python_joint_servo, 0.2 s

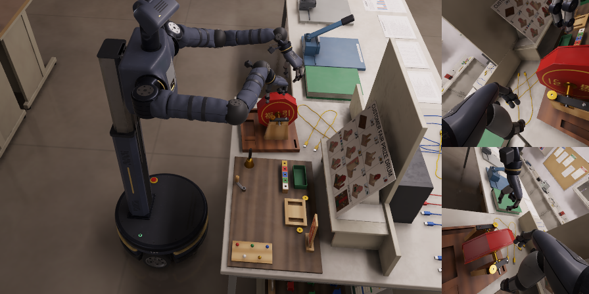R joints 92 9 -94 87 64 -59 40, 568 108 290, 8 -7 -99, 71 70 1, 80, tips 15 -1 124, 24 94 125, 6 94 125, -10 40 66, -21 39 59. L joints 52 44 -34 71 70 -70 -23, 655 339 228, -1 -1 -100, -84 54 0, 32, tips 15 -23 124, 24 -70 125, 6 -70 125, -10 -41 65, -22 -39 59. Torso joints 757. Base. Camera 425 -1412 1535, -4 69 -73, 100 8 2
right.servo_j([1.600, 0.164, -1.646, 1.512, 1.117, -1.023, 0.691])
right.gripper.move(0.080)
right.move_thumb(0.015, -0.001, 0.124)
right.move_index(0.024, 0.094, 0.125)
right.move_middle(0.006, 0.094, 0.125)
right.move_ring(-0.010, 0.040, 0.066)
right.move_little(-0.021, 0.039, 0.059)
left.servo_j([0.903, 0.761, -0.595, 1.246, 1.218, -1.226, -0.410])
left.gripper.move(0.032)
left.move_thumb(0.015, -0.023, 0.124)
left.move_index(0.024, -0.070, 0.125)
left.move_middle(0.006, -0.070, 0.125)
left.move_ring(-0.010, -0.041, 0.065)
left.move_little(-0.022, -0.039, 0.059)
torso.move(0.757)
base.move(0.000, 0.000, 0.000)

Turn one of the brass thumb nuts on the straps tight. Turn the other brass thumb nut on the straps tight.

right.servo_j([1.605, 0.123, -1.636, 1.482, 1.166, -0.990, 0.532])
right.move_thumb(0.015, -0.001, 0.125)
left.servo_j([0.902, 0.761, -0.596, 1.246, 1.215, -1.223, -0.410])
left.gripper.move(0.031)
left.move_thumb(0.016, -0.023, 0.124)
left.move_index(0.024, -0.070, 0.126)
left.move_little(-0.021, -0.039, 0.058)
base.move(0.000, 0.000, -0.001)
